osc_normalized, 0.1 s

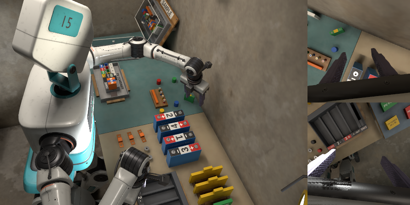R 291 -329 267, 0 0 -100, -42 -91 0, 128. L 608 211 161, 19 17 -97, 68 -73 1, 70. Base. Camera 271 -711 1187, 10 66 -75, 99 -8 6

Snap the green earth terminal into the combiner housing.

[0.000, 0.000, 0.000, 0.000, 0.000, 0.000, -1.00, 0.000, 0.000, 0.000, 0.000, 0.000, 0.000, -0.09, 0.050, -0.001, 0.073]
